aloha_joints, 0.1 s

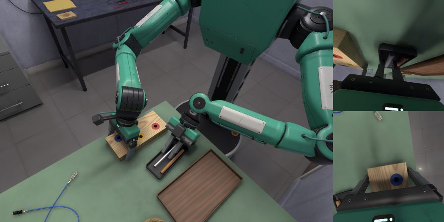R joints 61 14 -63 77 -139 91 61, 719 -58 18, 32 -5 -95, -16 -99 0, 110. L joints 63 34 -86 112 -160 79 -99, 624 93 20, 71 -2 -71, 3 100 0, 21. Torso joints 585. Camera 890 259 617, -52 -38 -76, -65 76 7
[1.100, 0.587, -1.499, 1.953, -2.786, 1.374, -1.722, 0.19, 1.063, 0.250, -1.100, 1.352, -2.421, 1.593, 1.067, 1.00, 0.585]

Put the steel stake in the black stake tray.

[1.100, 0.587, -1.499, 1.954, -2.786, 1.374, -1.723, 0.19, 1.064, 0.248, -1.098, 1.349, -2.417, 1.595, 1.065, 1.00, 0.585]
